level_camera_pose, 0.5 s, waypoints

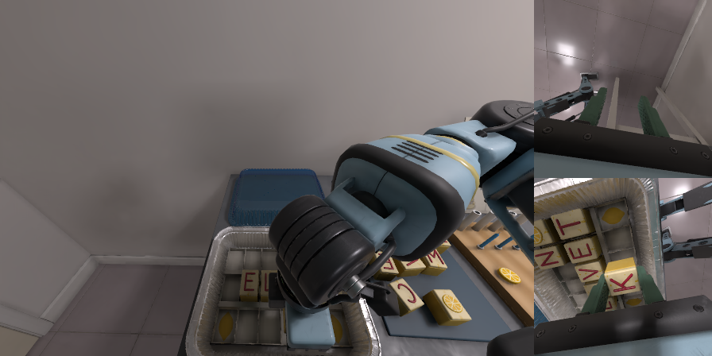R 47 359 93, 0 100 1, -2 1 -100, 43. L -415 295 59, 0 100 1, 1 -1 100, 50. Base. Head -10 38. Camera 454, 0 62 78, 100 0 0
R512590273500600501498501400043 L396574265500600501501499600050 B500500500 E500500

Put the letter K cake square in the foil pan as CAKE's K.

R512599273500600500498500400042
